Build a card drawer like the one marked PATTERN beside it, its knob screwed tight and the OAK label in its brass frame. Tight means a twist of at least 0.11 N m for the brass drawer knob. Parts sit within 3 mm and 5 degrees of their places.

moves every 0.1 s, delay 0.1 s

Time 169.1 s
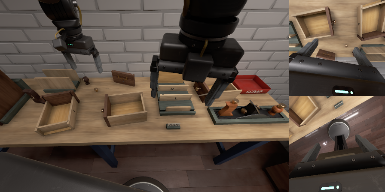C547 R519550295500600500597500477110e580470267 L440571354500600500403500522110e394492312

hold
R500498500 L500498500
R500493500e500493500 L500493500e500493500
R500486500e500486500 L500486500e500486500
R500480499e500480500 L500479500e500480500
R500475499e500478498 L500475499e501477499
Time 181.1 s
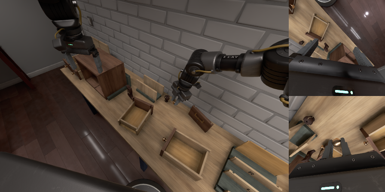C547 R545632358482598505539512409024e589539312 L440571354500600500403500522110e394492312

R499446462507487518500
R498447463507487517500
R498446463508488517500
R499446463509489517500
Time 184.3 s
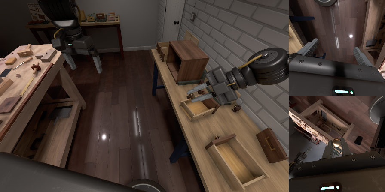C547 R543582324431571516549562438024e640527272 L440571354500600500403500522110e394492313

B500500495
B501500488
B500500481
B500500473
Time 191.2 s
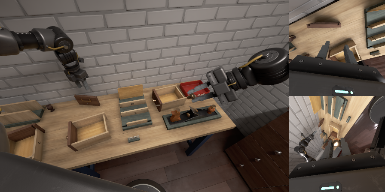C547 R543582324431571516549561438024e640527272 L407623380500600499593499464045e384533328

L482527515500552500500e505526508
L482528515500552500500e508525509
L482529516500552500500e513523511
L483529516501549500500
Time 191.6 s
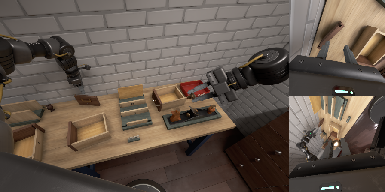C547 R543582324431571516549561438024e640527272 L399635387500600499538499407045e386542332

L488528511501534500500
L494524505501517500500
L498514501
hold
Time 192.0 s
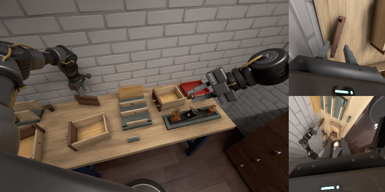C547 R543582324431571516549561438024e640527272 L394647391500600500490500401045e391550335

hold
L501499500500500500500
L501500500
hold
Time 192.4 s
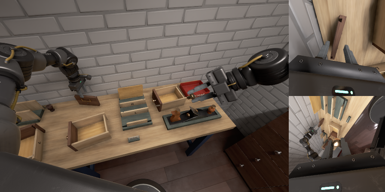C547 R543582324431571516549561438024e640527272 L393648391500600500489500401045e392551335

hold
L499508500
L498516500500500501500
L498521500
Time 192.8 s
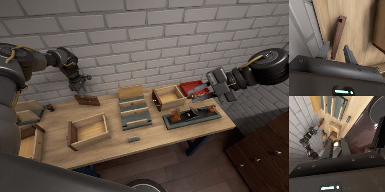C547 R543582324431571516549561438024e640527272 L394649392500600500489500401045e392552335

L500521501
L500521500
L500519499
L500511500
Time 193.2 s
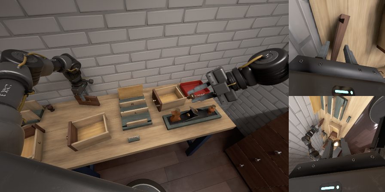C547 R543582324431571516549561438024e640527272 L393658391500600500489499401045e395558336

L500504500
hold
hold
L500500500500500500460
L500500500500500500460
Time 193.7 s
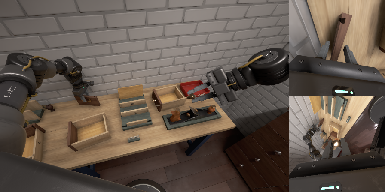C547 R543582324431571516549561438024e640527272 L393661392499600500489500401045e395560337

L500500500500500500460
L500500499500500500460
hold
hold
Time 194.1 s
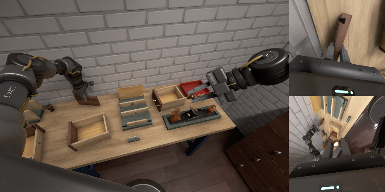C547 R543582324431571516549561438024e640527272 L393661392500600500489500401017e396560337

hold
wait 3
L500485500
L500469500
L501451500
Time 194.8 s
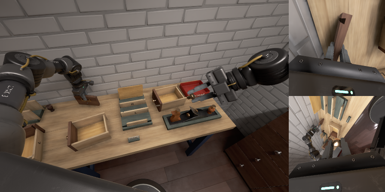C547 R543582324431571516549561438024e640527272 L393660391499600500489500401017e395559336

L503444498500499499500
L513442493499496497500
L525449486498491495500
L540463479497486493500
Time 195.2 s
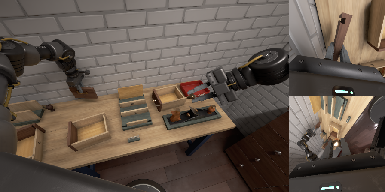C547 R543582324431571516549561438024e640527272 L396637390502600499493500400017e390545334

L550476475496482491500
L556484472495480490500
L557486471494480490500
L557488470493480489500
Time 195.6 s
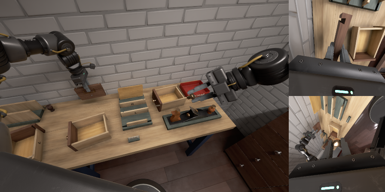C547 R543582324431571516549561438024e640527272 L416627380514599496517494402017e383539329

L557488470493480489500
L558488470492480490500
L559488470491480490500
L558488471490480490500e500505501
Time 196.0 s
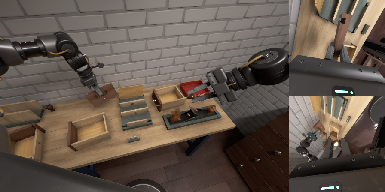C547 R543582324431571516549561438024e640527272 L438622368529596493541481411017e380541327

L557487471490480490500e503506502
L558485471489481490500e505506504
L558485470488481490500e506508505
L558486470487482491500e509509509
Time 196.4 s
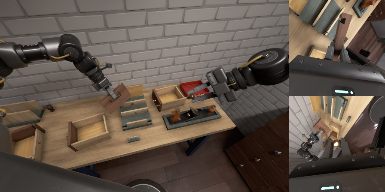C547 R543582324431571516549561438024e640527272 L461617356543590489560463429017e381543328

R499501500 L557485470487483491500e511510510
R490509502 L558485471486483491500e514510512
R480522503 L557487470486483491500e518511511
R470529506500501500500 L557486471485483491500
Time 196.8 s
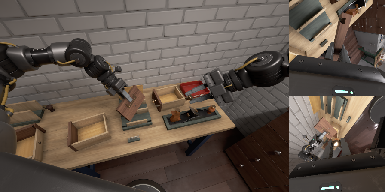C547 R542584325431571516549561438024e639528273 L481612346554583486568447449017e386548332

R466534507 L555485472485484491500
R467533507 L548487476486487492500
R472529506 L538489480489490494500
R479521504 L522494488494494496500
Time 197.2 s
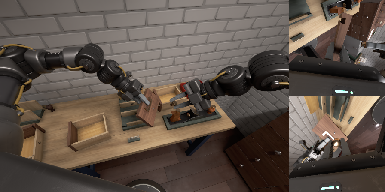C547 R529596327431571516549561438024e631535285 L502607335566574484570432476017e395552337

R484516502 L509497495
R491508501
hold
hold
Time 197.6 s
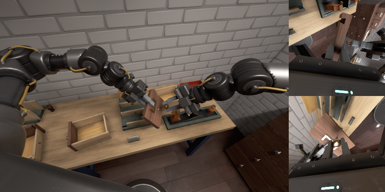C547 R522603329431571516548561438024e626540292 L507605332569571484569429484017e398554338

hold
hold
hold
R497502499505494499500
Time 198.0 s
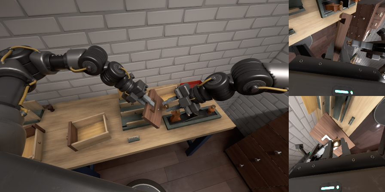C547 R522603329431571516548561438024e626540292 L507605332569571484569429484017e397554338

R494505499510489498500
R492507500513486497500
R493507500512487497500
R494505500508492498500
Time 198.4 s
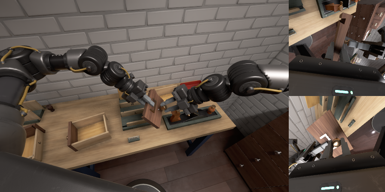C547 R520605329431571516558567454024e624541293 L507605332569571484569429484017e398554338

R496503500
R497503500
R497503500
R496504501e496500503
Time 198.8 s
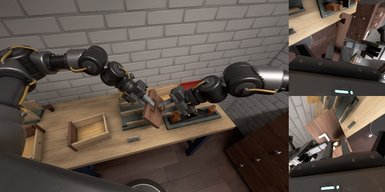C547 R519607329431571516561568460024e623542295 L507605332569571484569429484017e398554338

R496504501
R497502500
hold
hold
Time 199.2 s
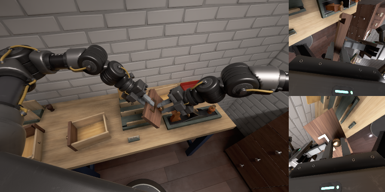C547 R517608329431571516561568460024e622541295 L507605332569571484569429484017e398553338

R500500500484516504500
R499501500468532507500
R499501500460541509500
R499501500459542509500e502506500
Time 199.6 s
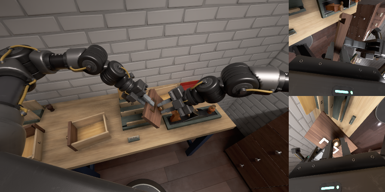C547 R517608329431570516541556428024e622543296 L507605332569571484569430484017e398553338

R499500500458542509500
R499500500459542509500
R499500500459542509500
R499500500459542509500e502506500
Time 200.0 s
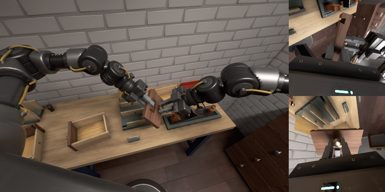C547 R517608329431570516483506402024e622545295 L507605332569571484569430484017e398553338

R500501500459542509500
R500501500458543510500
R499501500458543510500
R500500500459542509500e500504500 Le499501500
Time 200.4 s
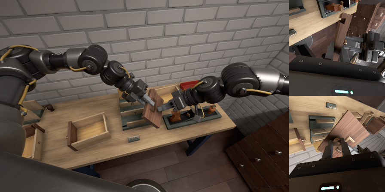C547 R517607330431570516437451440024e623548295 L507605332568571484569430484017e398553338

R500500500459542509500 Le498496499
R499500499459542509500
R499500500459542509500
R499501499459542509500
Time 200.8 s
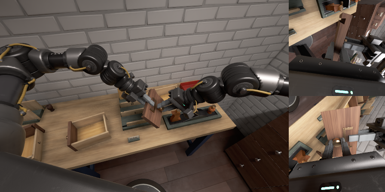C547 R518607330431570517430429507024e623550295 L507605332569571484569429483017e398552338

R500501500459543509500
R500501499459542509500e500504500
R499500499459542509500
R499500499458542509500
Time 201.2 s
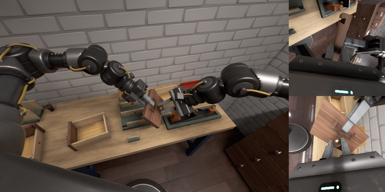C547 R518608329431571517471452583024e623553295 L507605332569571483569430484017e398552338

R499500499459542509500
R499501500459542510500
R499501500459542510500e501505499
R500500500458543510500
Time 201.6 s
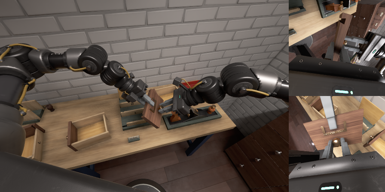C547 R518608329432571516522499598024e623556295 L507605332569571483569429484017e398552338

R500500499458543509500
R499500499459542509500
R499500499459542509500
R499500500461540509500
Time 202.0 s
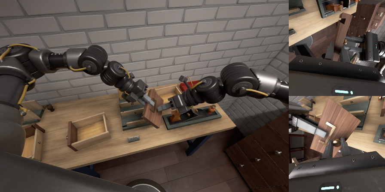C547 R518608329431571516569556545024e623558295 L507605332569571484569429483017e398552338

R499500500475526506500
R500500500489511502500
hold
hold
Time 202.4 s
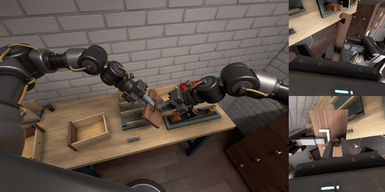C547 R517608329431571515572569504024e622560295 L507605332569571484569429484017e398552338

hold
R500500500501500500510
R500500500503497500509
R500500500516484496500e501494500
R500500500531469493500
